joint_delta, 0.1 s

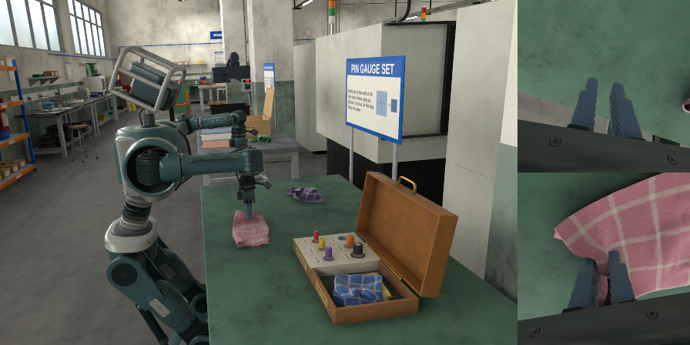R joints 88 -5 -107 85 -90 74 -86, 373 101 30, 0 -2 -100, -6 -100 2, 13. L joints 106 78 -95 117 -82 98 -131, 372 357 198, -1 1 -100, 17 -98 -1, 16. Torso joints 367. Base. Camera 208 -1462 634, 13 96 -26, 99 -15 -5

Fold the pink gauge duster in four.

R515520515527509504502494
